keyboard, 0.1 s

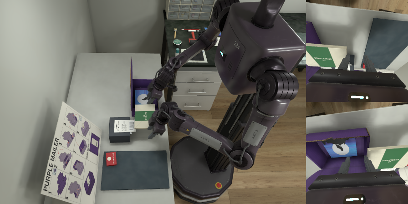R 35 1042 827, -37 93 0, 3 2 -100, 43. L 43 1043 612, -36 93 -4, 5 -2 -100, 43. Base. Camera 1157, 4 79 61, 100 -5 0

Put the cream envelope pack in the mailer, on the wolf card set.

R> a1 w22 z2 L> a1 w22 z2
